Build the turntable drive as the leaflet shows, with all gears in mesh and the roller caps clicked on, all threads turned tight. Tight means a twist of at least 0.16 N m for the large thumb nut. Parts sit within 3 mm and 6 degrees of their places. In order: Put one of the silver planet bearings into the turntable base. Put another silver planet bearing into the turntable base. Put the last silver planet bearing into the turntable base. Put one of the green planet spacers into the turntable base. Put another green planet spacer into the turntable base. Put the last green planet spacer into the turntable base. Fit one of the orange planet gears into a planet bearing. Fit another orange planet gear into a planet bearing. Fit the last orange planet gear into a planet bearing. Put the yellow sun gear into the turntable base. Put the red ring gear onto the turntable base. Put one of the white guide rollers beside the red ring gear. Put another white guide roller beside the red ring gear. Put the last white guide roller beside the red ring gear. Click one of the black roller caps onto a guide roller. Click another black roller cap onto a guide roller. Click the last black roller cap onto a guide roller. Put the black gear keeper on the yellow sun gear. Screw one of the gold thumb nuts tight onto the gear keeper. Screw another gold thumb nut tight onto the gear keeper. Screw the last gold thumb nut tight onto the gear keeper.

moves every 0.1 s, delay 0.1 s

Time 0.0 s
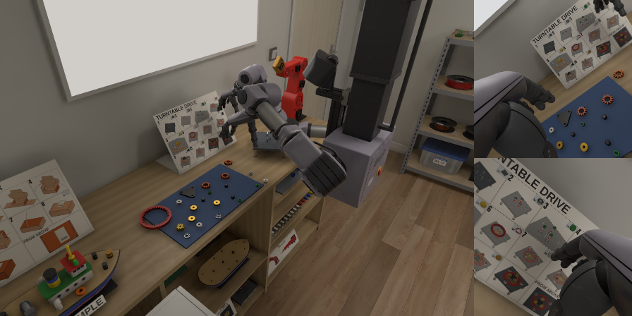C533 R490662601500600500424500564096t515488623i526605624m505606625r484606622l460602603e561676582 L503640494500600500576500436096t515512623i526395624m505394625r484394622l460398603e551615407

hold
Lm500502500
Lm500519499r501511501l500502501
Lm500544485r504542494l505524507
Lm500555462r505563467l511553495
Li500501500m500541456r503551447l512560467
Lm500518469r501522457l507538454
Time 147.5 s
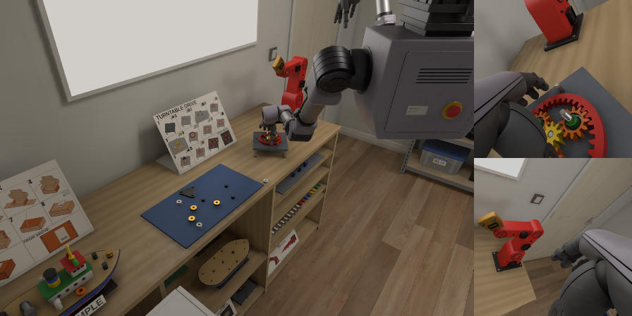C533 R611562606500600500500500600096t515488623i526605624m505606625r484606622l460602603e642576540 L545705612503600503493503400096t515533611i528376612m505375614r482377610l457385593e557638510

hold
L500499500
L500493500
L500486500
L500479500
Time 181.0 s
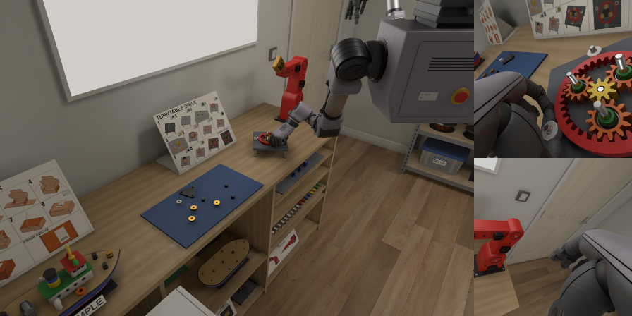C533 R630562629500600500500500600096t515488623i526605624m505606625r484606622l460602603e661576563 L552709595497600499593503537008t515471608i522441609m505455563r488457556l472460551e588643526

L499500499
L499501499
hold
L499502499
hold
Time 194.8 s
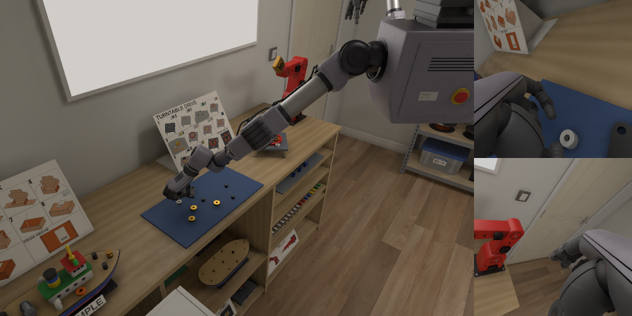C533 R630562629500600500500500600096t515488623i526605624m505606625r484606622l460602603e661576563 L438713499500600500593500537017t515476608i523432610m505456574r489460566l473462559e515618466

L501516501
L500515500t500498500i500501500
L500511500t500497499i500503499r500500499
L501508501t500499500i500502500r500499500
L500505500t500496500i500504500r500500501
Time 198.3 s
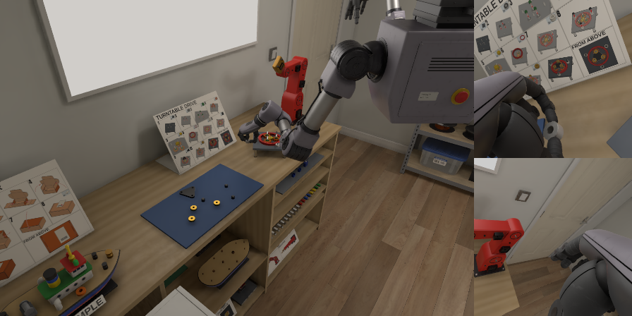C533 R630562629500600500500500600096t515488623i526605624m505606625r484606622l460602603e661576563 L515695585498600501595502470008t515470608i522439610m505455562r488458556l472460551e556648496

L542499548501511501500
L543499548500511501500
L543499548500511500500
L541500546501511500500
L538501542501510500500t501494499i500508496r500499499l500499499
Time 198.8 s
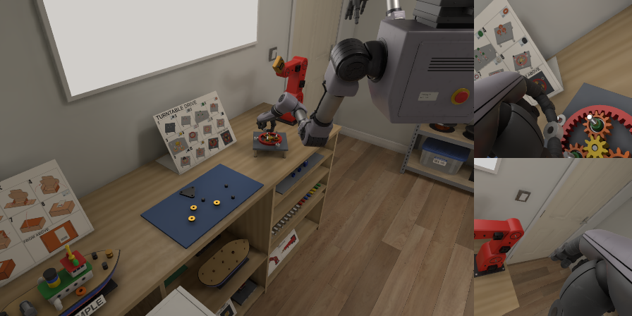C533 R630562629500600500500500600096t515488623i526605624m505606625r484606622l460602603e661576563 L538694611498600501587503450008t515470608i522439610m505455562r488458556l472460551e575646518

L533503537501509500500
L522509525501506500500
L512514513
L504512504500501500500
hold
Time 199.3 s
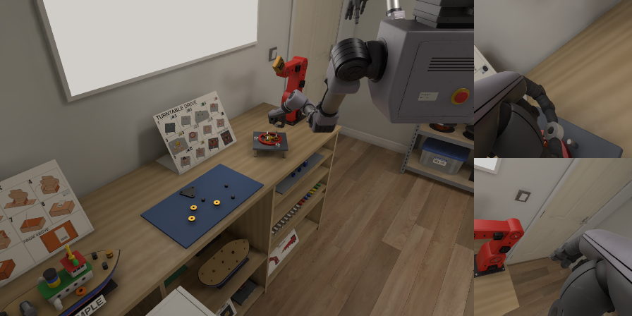C533 R630562629500600500500500600096t515488623i526605624m505606625r484606622l460602603e661576563 L553697627497600502579503439009t515471608i522440610m505455562r488457555l472459550e584640531

hold
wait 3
L499500500
hold
hold
hold
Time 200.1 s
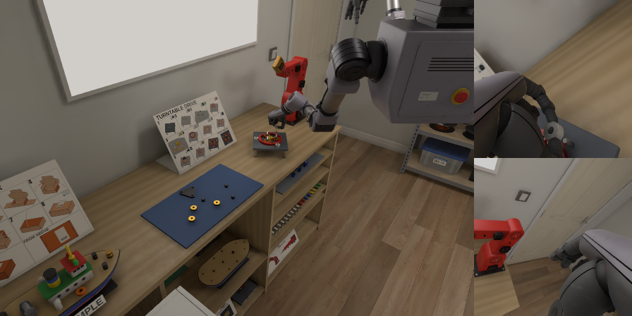C533 R630562629500600500500500600096t515488623i526605624m505606625r484606622l460602603e661576563 L553699628497600502579503439009t515471608i522440610m505455562r488457555l472459550e584639531

L500500499
hold
L501502499501500500500
L501504500
L501506500
L500506500
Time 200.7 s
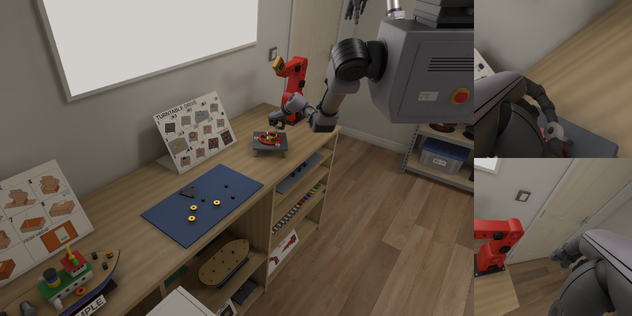C533 R630562629500600500500500600096t515488623i526605624m505606625r484606622l460602603e661576563 L553700627497600503579504439009t515471608i522440610m505455562r488457555l472459550e584640531

L500506500
L500505500
L500505500
L500504500
L499503500
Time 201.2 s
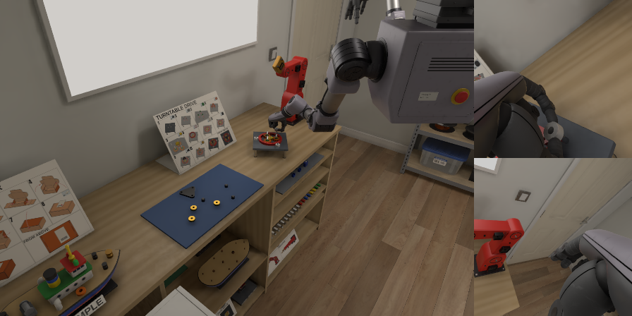C533 R630562629500600500500500600096t515488623i526605624m505606625r484606622l460602603e661576563 L553703627497600503579504439009t515471608i522440610m505455562r488457555l472459550e584639531

L499503500
L500503500
L501504500
L500500500
hold
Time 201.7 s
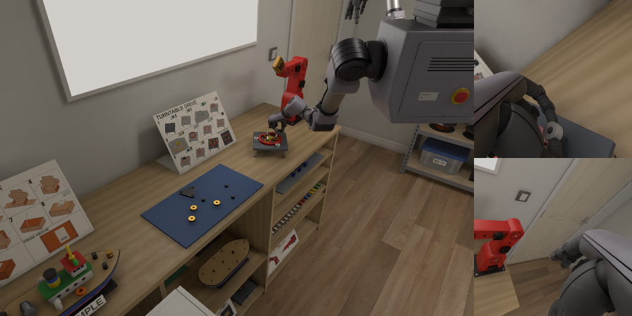C533 R630562629500600500500500600096t515488623i526605624m505606625r484606622l460602603e661576563 L553704628497600503579504439009t515471608i522440610m505455562r488457555l472459550e584639532

L500500499
hold
hold
hold
Lt501495499i499506496
L501499500
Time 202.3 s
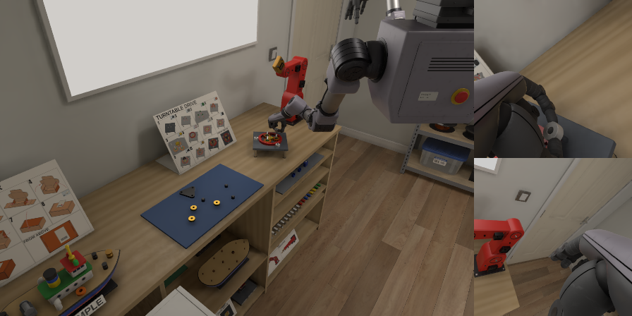C533 R630562629500600500500500600096t515488623i526605624m505606625r484606622l460602603e661576563 L553703627497600503579504439009t515471608i522440610m505455562r488457555l472459550e584639531

hold
L501499500499500500500
L501500500t501497499i500504498m500500501r500501501l500501501
L501501501i500503498m500500502r500501502l500501502
L500503500m500501503r500501503
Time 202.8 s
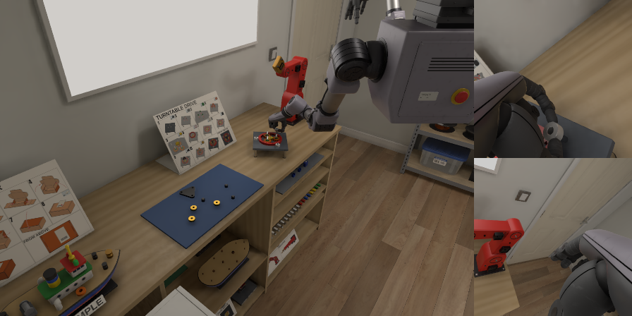C533 R630562629500600500500500600096t515488623i526605624m505606625r484606622l460602603e661576563 L554703627497600502579503439009t515471609i522440610m505455563r488457555l472460551e584639532

L500503500m500501503l500501502
L500503500
L500504500
L500506500
L499506500
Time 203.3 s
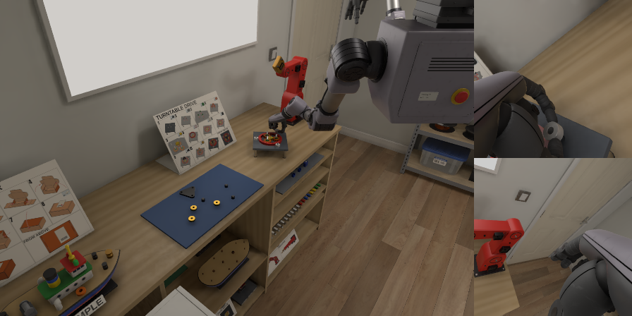C533 R630562629500600500500500600096t515488623i526605624m505606625r484606622l460602603e661576563 L554705627497600502579503439009t515471609i522439609m505456566r488458558l473461553e584639532

L499505500
L500506500
L500505500
L500504500
hold
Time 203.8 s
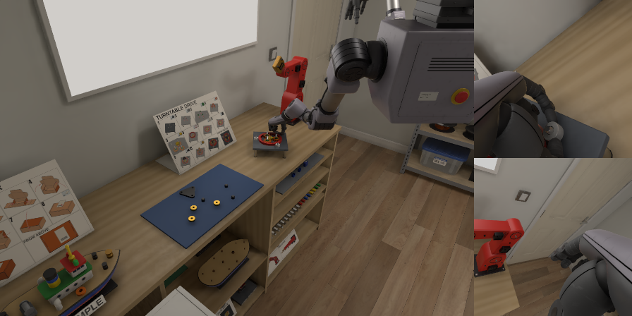C533 R630562629500600500500500600096t515488623i526605624m505606625r484606622l460602603e661576563 L554708627497600502579503439009t515471609i522439609m505456566r488458558l473461553e584638533

L500501500
hold
hold
Lm500500501r500501501
Lt500499500i500501500
Lt500501500i500499500m500500499r500499500
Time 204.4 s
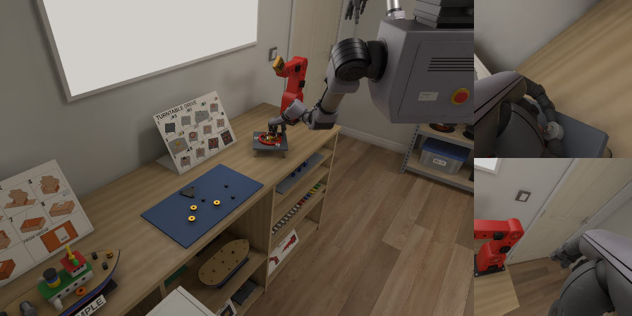C533 R630562629500600500500500600096t515488623i526605624m505606625r484606622l460602603e661576563 L554709627497600502579503439009t515471609i522439609m505456566r488458559l473461553e584638533

Lm500500499r500499499
Lt500501500i500499500
Lt500501500i500499500
Lt500502500i500498500
Lt500504500i500496500
Lt500502500i500496500m500500503r500501503l500501502
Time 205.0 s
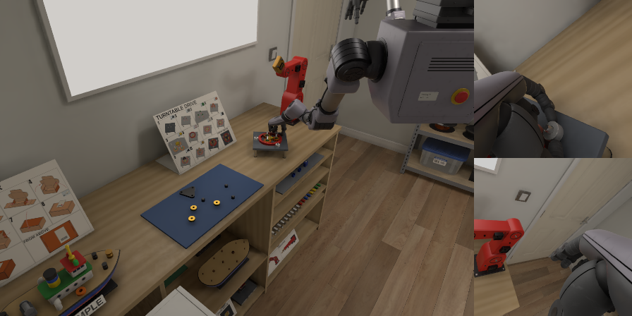C533 R630562629500600500500500600096t515488623i526605624m505606625r484606622l460602603e661576563 L553709627497600502579503439012t515473609i522437610m505456566r488458558l473461553e584638533

Lt501500500m500500505r500501505l500501504
Lt500499500m500500506r500501505l500501504
L500494500t500499500r500501503
L500487500m500500503r500501503l500500502
L500479500
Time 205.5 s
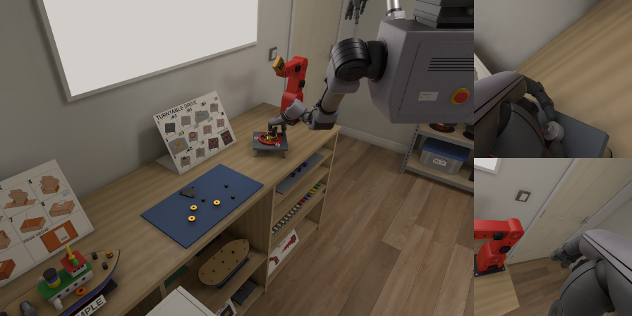C533 R630562629500600500500500600096t515488623i526605624m505606625r484606622l460602603e661576563 L553708627497600502579503439015t515475609i523433610m505456572r489459563l473462557e584638533

L500475500t500499500i500501500m500500502r500500502l500500502
L497474495r500500501
L492477488t500499500
L482486473
L472494460
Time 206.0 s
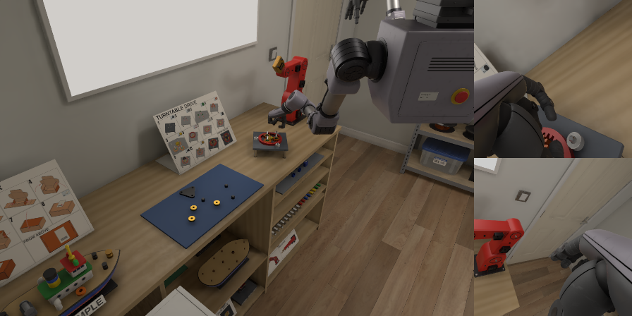C533 R630562629500600500500500600096t515488623i526605624m505606625r484606622l460602603e661576563 L552695625497600502579503439014t515474609i523434610m505456574r489460566l473462560e584642528

L467500450499500500500
L464501446
L463501445
L462502444499500499500
L462504444
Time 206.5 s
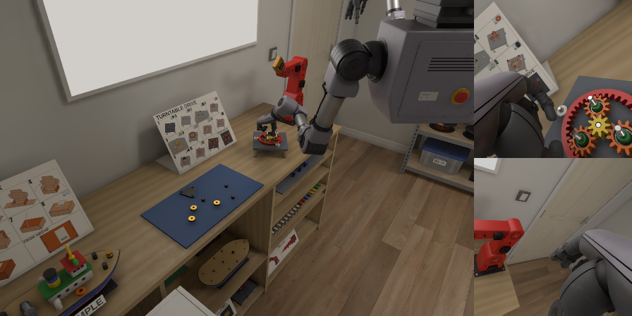C533 R630562629500600500500500600096t515488623i526605624m505606625r484606622l460602603e661576563 L535694600497600502579503439014t515474609i523434610m505456574r489460566l473462560e569650503

L463506445
L465509447
L464511446
L464514446499500499500
L464516447
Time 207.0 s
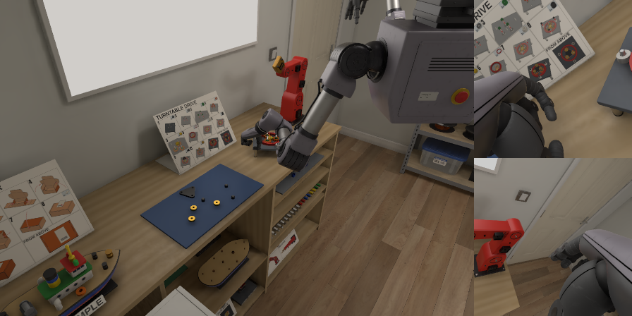C533 R630562629500600500500500600096t515488623i526605624m505606625r484606622l460602603e661576563 L515698570498600501579502439014t515474609i523434610m505456574r489460566l473462560e544644472

L465518448
L465520449
L466520450500500499500
L467519450
L474515460
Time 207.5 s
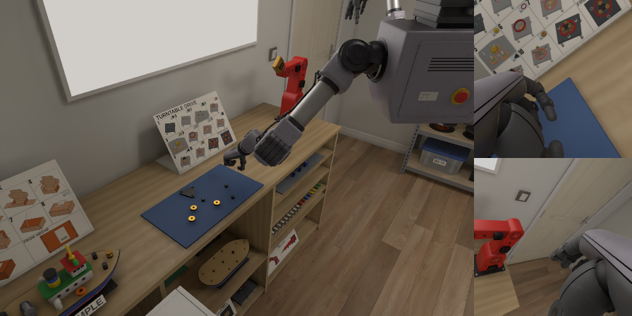C533 R630562629500600500500500600096t515488623i526605624m505606625r484606622l460602603e661576563 L495708542499600500579501439014t515474609i523434610m505456574r489460566l473462560e524623453

L481512471
L489507484
L496502494
hold
hold
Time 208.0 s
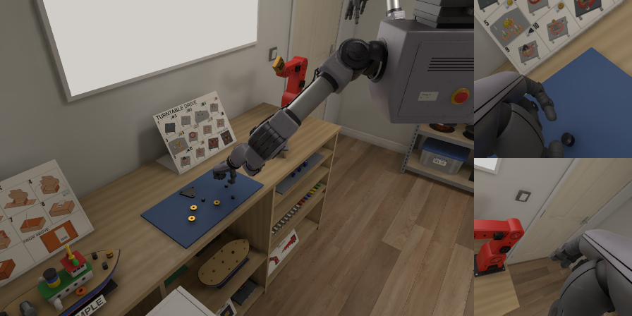C533 R630562629500600500500500600096t515488623i526605624m505606625r484606622l460602603e661576563 L487713528500600500579500438014t515474609i523434610m505456574r489460566l473462560e521616449

L500507500
L499513501
L500516500
L500514500t500499500i500501500
L500511500t500499499i500502499
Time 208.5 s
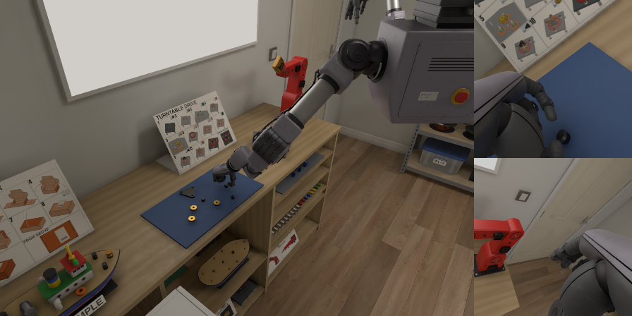C533 R630562629500600500500500600096t515488623i526605624m505606625r484606622l460602603e661576563 L486717528500600500579500438014t515474609i523434610m505456574r489460566l473462560e524621450

L500508500t501496498i500504498m500500498r500500498l500500498
L500505500t500498500i500503500m500500499r500501500l500500499
L500503500t500496501i500504501m500500501r500500501l500501500
Li500503501m500500501r500500501l500500501
Lt500497500i500505500
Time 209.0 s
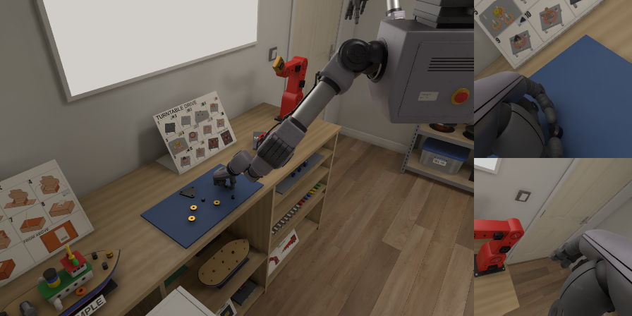C533 R630562629500600500500500600096t515488623i526605624m505606625r484606622l460602603e661576563 L486721528500600500579500439008t516470608i522438609m505456574r489460566l473463559e528625451

L500500500t500497500i500505500
Lt500500499i500501499
Lt501497498i500503498m500500498r500500498l500500499
Lt501493496i499505496m500500497r500500497l500500497
Li499507496m500500497r500500497
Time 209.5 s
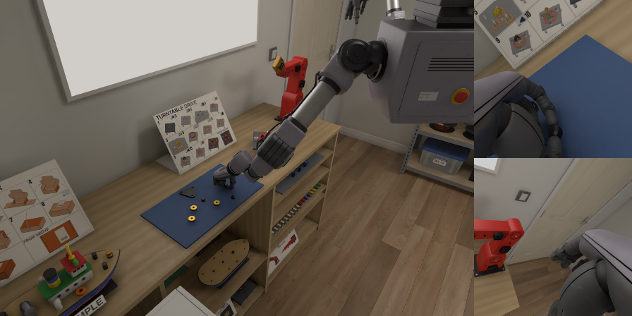C533 R630562629500600500500500600096t515488623i526605624m505606625r484606622l460602603e661576563 L486721528500600500579500439005t515469608i522442609m505456574r489460566l473462559e528625451

Lt501492497i499508496m500500497r500500497
L500495500m500500497r500500497l500500498
L500485500m500500497r500500497l500500498
L503475504500499500500m500500497r500500497l500500498
L511469511500498500500m500500497r500499497l500500498
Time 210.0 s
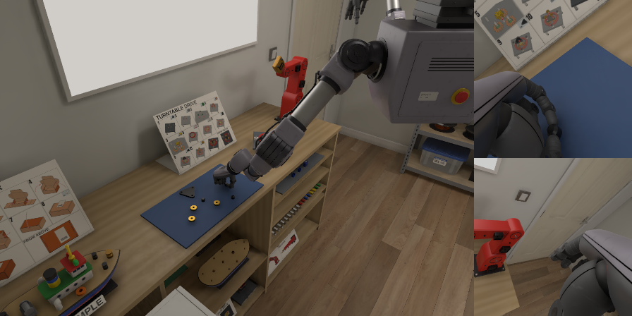C533 R630562629500600500500500600096t515488623i526605624m505606625r484606622l460602603e661576563 L486719528500600500579501439003t515467608i522442609m505456569r489460561l473462555e526622450

L522472522500496500500
L531478533500494500500m500500497r500499498l500499498
L539482541500493501500
L540484541500493501500
L542484542500492501500m500499498r500499499l500499499
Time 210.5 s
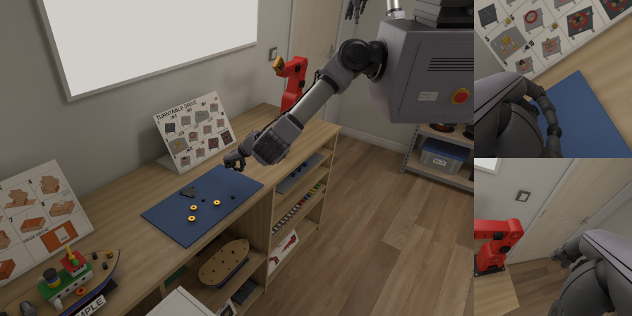C533 R630562629500600500500500600096t515488623i526605624m505606625r484606622l460602603e661576563 L499705541499600501584502445003t515467608i522443609m505456564r488459557l473462553e526624452

L541484543500492501500
L540486543500493501500
L541486543500493501500r500499499l500499499
L542488543500492501500
L542491543500492501500
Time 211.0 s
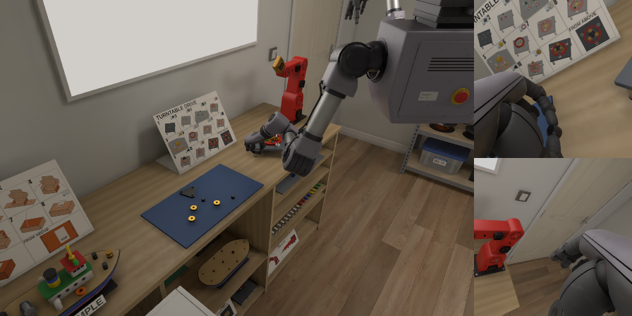C533 R630562629500600500500500600096t515488623i526605624m505606625r484606622l460602603e661576563 L521697564497600501591503458004t515467608i522443609m505455563r488458556l472460552e554648471

L542494544501492501500
L541497543501492501500
L539500540501493501500
L534502536501494501500
L526506527500495501500
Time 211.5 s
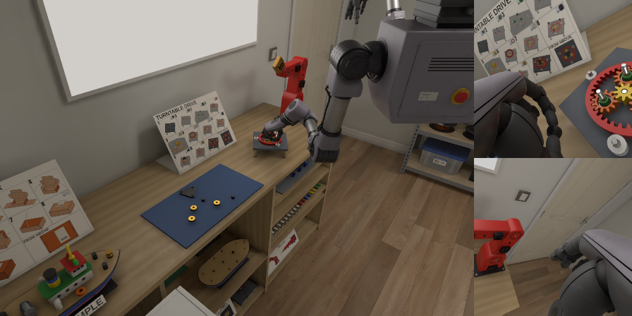C533 R630562629500600500500500600096t515488623i526605624m505606625r484606622l460602603e661576563 L543694587495600501596505472004t515467608i522443609m505455563r488457555l472460551e582652498

L515512516
L506513506
L502507501501500500500
hold
hold
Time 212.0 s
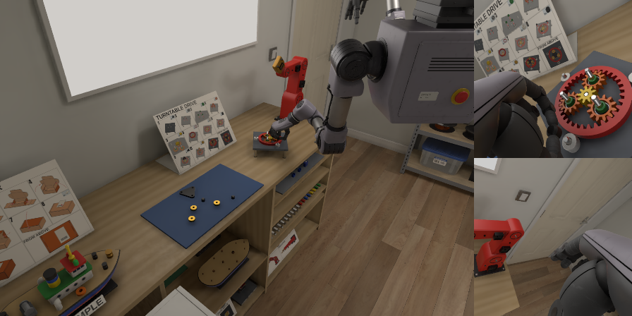C533 R630562629500600500500500600096t515488623i526605624m505606625r484606622l460602603e661576563 L551698595494600501597506476004t515467608i522443609m505455563r488457555l472460551e589650507

hold
Lt503488496i499511494r500500501
L500501501t503487495i499512493
L500503501t503486494i499514492
L500504501t503486494
L500505500
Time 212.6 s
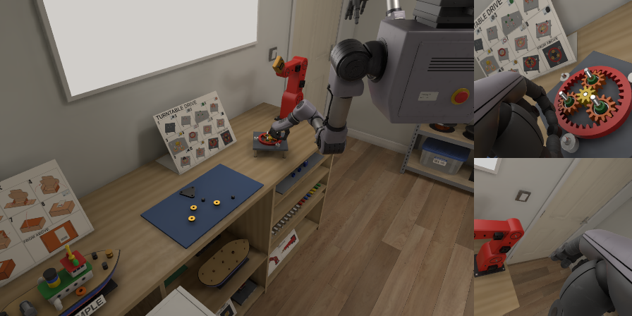C533 R630562629500600500500500600096t515488623i526605624m505606625r484606622l460602603e661576563 L551699595494600501597506476003t515467608i522442609m505455563r488457556l472460551e589650507

L500505500i499514491
L500506500
L500506500
L500505500
L500504500
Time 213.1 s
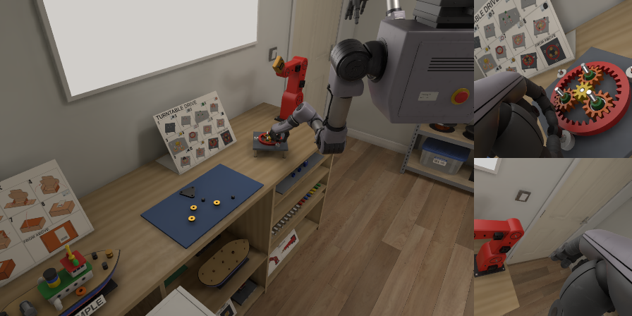C533 R630562629500600500500500600096t515488623i526605624m505606625r484606622l460602603e661576563 L551702595494600501597506476003t515467608i522443610m505455563r488457556l472460551e588650507

L500503500
L500503500
L500503500
L500503500
L500504500
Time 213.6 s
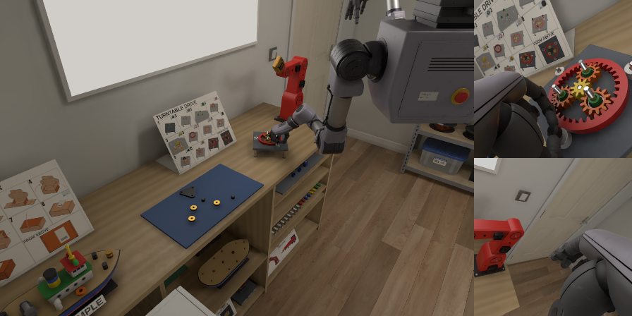C533 R630562629500600500500500600096t515488623i526605624m505606625r484606622l460602603e661576563 L551704595494600502597506476003t515467608i522443610m505455563r488457556l472460551e588650507

L500506500
L500508499
L500506500
L500507499
L500508499
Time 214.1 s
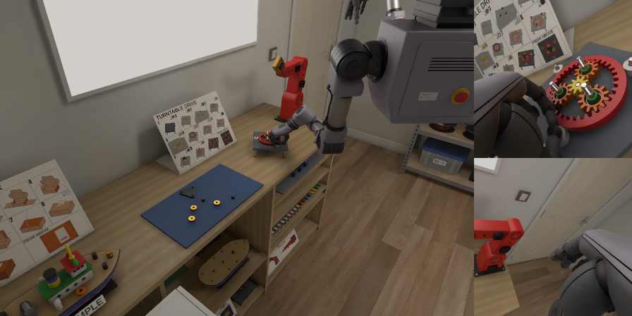C533 R630562629500600500500500600096t515488623i526605624m505606625r484606622l460602603e661576563 L551705595494600502597506476004t514468608i522443609m505455563r488457556l472460551e588650507

L500508499
L500500500500500500500
hold
hold
hold
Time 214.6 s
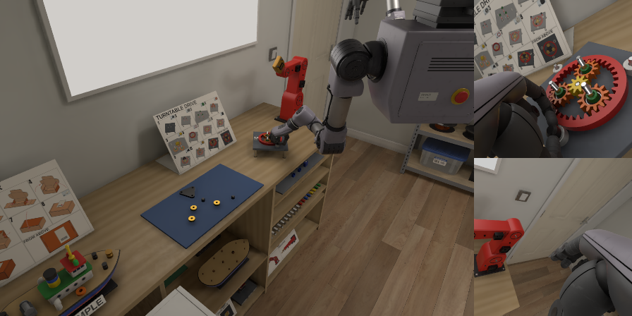C533 R630562629500600500500500600096t515488623i526605624m505606625r484606622l460602603e661576563 L551706595494600502597507476003t514467608i522443609m505455563r488457556l472460551e588650507

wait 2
Lt504487495i499512493
L500501500499500499500t502494498i500506497
Lt500501500i500501500
Li500499500
Lt500501500
Li500499500
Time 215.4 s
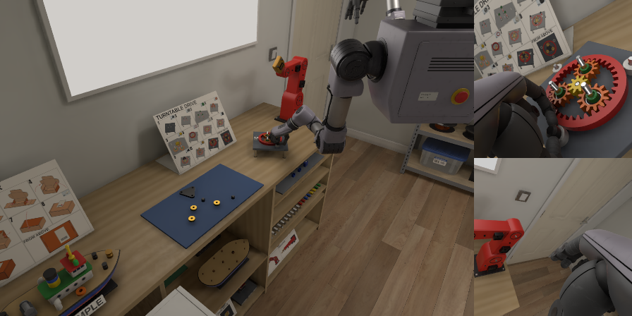C533 R630562629500600500500500600096t515488623i526605624m505606625r484606622l460602603e661576563 L551706595494600501597506476005t514469608i522443609m505455563r488457556l472460551e588650507

Lt500502500i500498500
Lt500505501i500495500
Lt500505501
Lt500505501i500498500
L501500500t500504501
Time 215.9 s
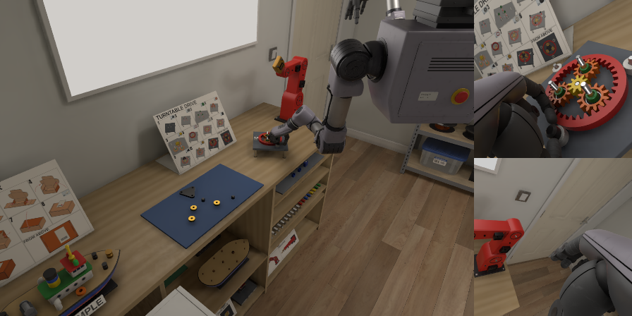C533 R630562629500600500500500600096t515488623i526605624m505606625r484606622l460602603e661576563 L551706595494600501597506476011t514472607i522438609m505455563r488457556l472460551e588650508

L500490500t501500500i500499500m500501504r500502503l500501503
L500476500i500497500m500501506r500501505l500501504
L497472495t501498500m500500506r500501505l500501504
L492476488i500498501m500500506r500501506l500501505
L483485474i500499501m500500506
